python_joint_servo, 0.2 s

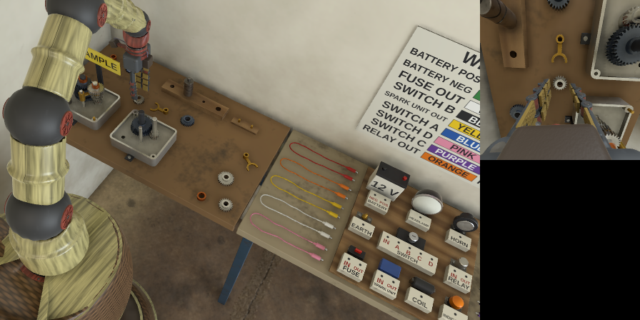R joints -19 24 31 81 0 44 100, 616 207 58, 0 0 -100, -99 -17 0, 43. Torso joints 172. Base. Camera -192 -467 1169, 56 18 -81, 50 -85 16
arm.servo_j([-0.339, 0.415, 0.535, 1.411, -0.001, 0.776, 1.738])
arm.gripper.move(0.043)
torso.move(0.172)
base.move(0.000, 0.000, 0.000)

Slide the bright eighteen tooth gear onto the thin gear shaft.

arm.servo_j([-0.340, 0.435, 0.545, 1.406, -0.001, 0.751, 1.738])
